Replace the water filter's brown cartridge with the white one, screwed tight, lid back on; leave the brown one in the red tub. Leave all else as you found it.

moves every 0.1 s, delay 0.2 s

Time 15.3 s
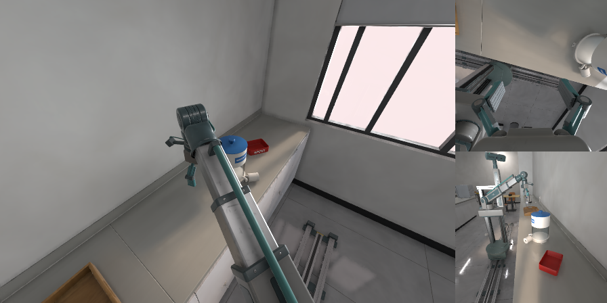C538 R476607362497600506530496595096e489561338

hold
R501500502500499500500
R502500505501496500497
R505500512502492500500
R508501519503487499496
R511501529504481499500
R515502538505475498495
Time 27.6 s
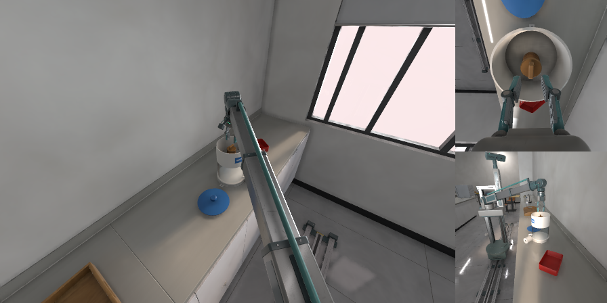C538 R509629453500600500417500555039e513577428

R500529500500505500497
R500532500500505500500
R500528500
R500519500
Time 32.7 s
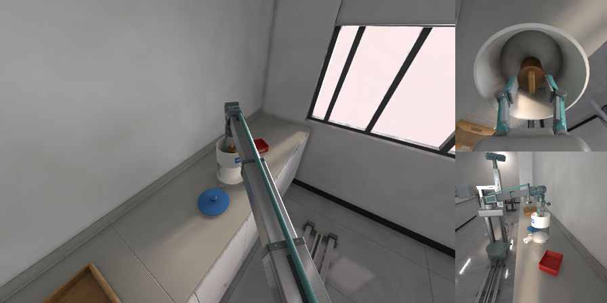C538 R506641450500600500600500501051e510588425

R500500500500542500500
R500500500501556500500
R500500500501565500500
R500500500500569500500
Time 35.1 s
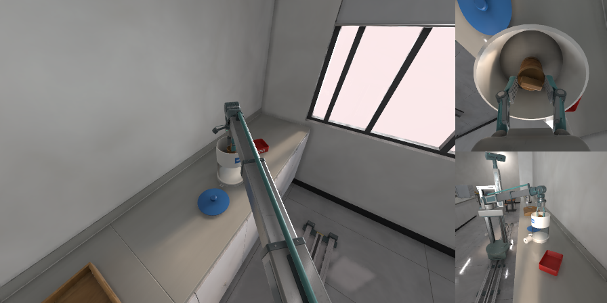C538 R509642453500600500476500597051e513589428

R500500500500570501500
R500500500500568500500
R500500500500560500500
R500500500500550500500
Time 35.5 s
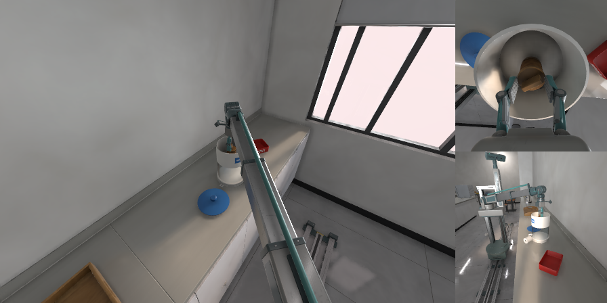C538 R509642453500600500556500583051e513589428

R500500500500536500500
R500500500500524500500
R500500500500513500500
hold
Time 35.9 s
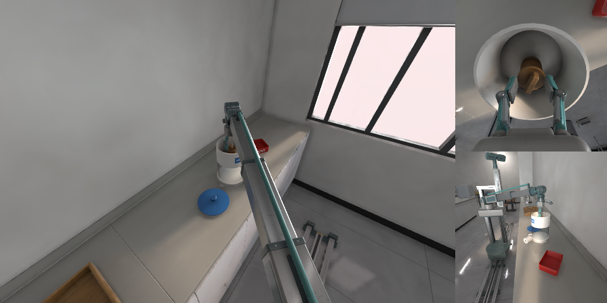C538 R509642453500600500591500541051e513589429

hold
R500500500500500500460
R500500500500500500460
R500500500500500500460
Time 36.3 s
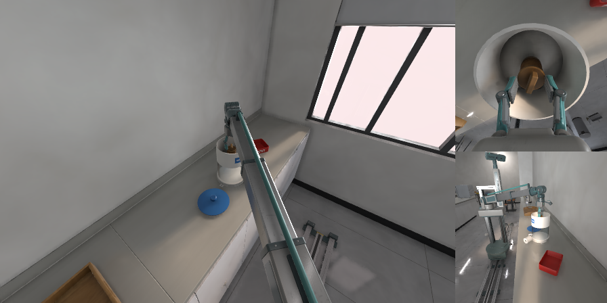C538 R509642453500600500594500533051e513589429

R500500500500500500460
R500500500500500500461
hold
hold
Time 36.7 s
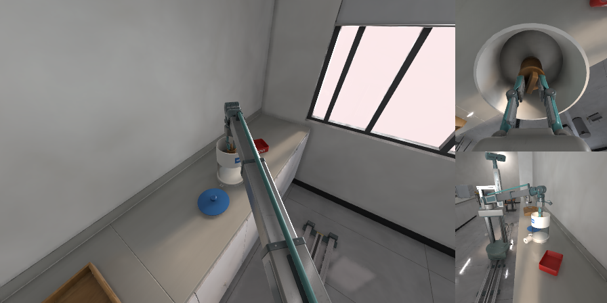C538 R509642453500600500594500533019e513589429

hold
hold
hold
R500500500500488500500
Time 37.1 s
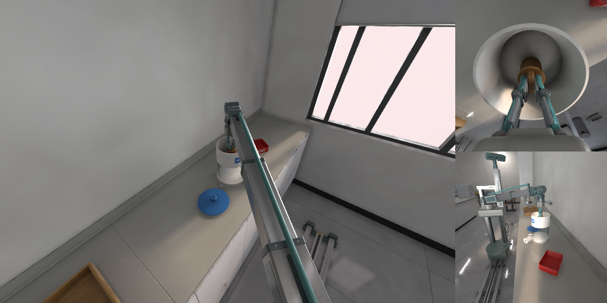C538 R509642453500600500594500533011e513589429

R500500500500475500500
R500500500500456500500
R499500500500443500500
R499500500500435500500
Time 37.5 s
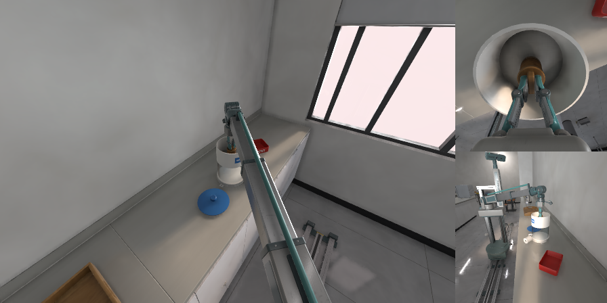C538 R509642453500600500587500549011e513589429

R499499500500432500500
R499499500500430500500
R499499500500430500500
R499499500500430500500
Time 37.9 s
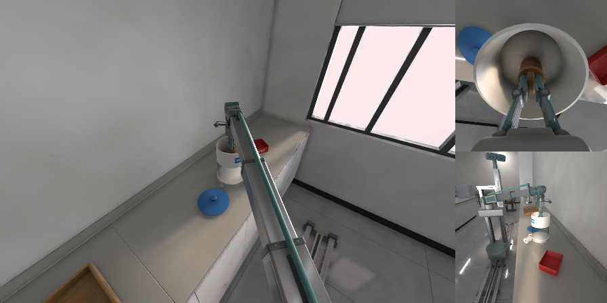C538 R509642453500600500529500596011e513589428

R499499500500430499500
R499499500500430499500
R499499499500430499500
R499499499500430499500
